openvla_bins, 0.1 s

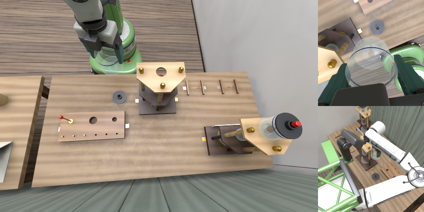R -169 -166 469, -7 31 95, -98 -21 -1, 80. Base. Camera 1541, 7 -31 -95

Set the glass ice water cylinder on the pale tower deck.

145 126 120 128 128 128 203 128 128 128
